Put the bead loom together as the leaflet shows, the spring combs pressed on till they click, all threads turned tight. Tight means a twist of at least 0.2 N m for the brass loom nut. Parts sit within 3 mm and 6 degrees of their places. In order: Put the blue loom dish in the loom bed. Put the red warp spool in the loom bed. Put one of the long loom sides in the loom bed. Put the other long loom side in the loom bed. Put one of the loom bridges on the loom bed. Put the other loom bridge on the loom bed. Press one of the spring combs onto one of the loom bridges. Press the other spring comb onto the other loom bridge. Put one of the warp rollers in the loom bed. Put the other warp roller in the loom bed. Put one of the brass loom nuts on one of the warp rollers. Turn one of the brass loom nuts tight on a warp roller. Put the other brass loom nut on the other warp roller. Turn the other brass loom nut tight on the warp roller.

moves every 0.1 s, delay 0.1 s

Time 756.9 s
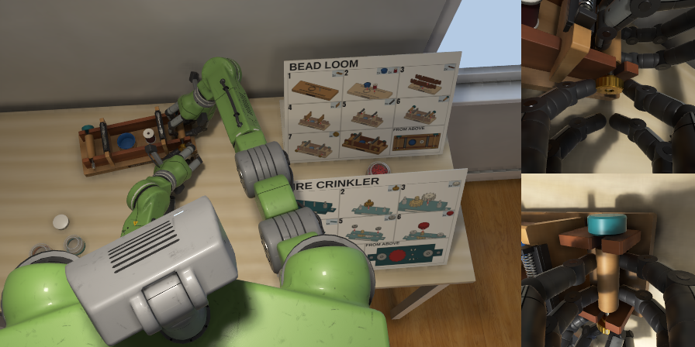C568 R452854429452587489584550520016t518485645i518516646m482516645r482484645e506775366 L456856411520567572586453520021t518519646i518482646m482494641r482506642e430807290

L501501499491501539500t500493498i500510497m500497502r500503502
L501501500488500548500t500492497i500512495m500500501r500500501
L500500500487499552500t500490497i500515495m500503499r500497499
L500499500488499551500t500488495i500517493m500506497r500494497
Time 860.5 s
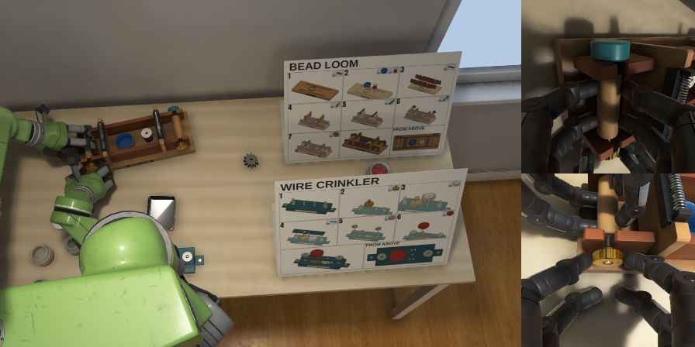C568 R398857397507572569592469523026t519479647i518521647m482516645r482484645e453805309 L392854415553584513582446520016t518516645i518485645m482485645r482516645e363780333

R499498499507500471500t500503499i500496499m500497499r500502499 L502502498497500510500
Rt500509496i500486495m500488495r500511495
R500499499499500502500t500513494i500479491m500482492r500518492 L500503497500500500500
R501500499495501519500t500511496i500482493m500488495r500512495 L499504497502500494500
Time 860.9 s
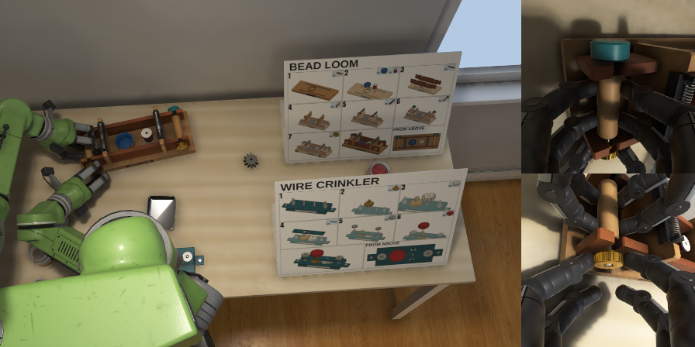C568 R398856398529560575577439519022t519482646i518520647m482509644r482490644e447805313 L392854415543590511587456521016t518516645i518485645m482485645r482516645e365779333

R501500499492500533500t500505499i500490497m500501501r500499501 L499504497503500489500
R501500499489500543500t500505498m500502501 L498505497503500486500
R501501498487500549500t500508498i500488496m500499500r500501500 L498505497503500483500
R500501498487500551500t500509496i500486495m500496498r500504498 L498505497504500483500
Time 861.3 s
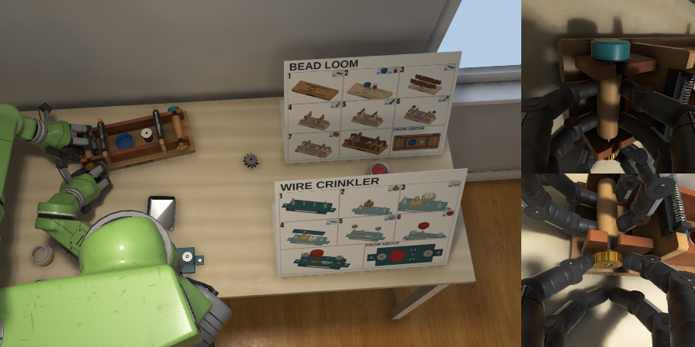C568 R397857397496575566596485524023t519481646i518519646m482508643r482492643e459804304 L392854415556581514579442519016t518516645i518485645m482485645r482516645e360782332

R500500499488500549500t500511496i500484494m500494497r500506497 L498505497504500483500
R501499500491500541500t500505498i500491497m500498499r500502499 L499505497503500486500
R502499500494500529500t500499500i500499500m500501500r500499500 L499505498502500490500
Rt500499500i500501500m500502501r500498501 L499504498
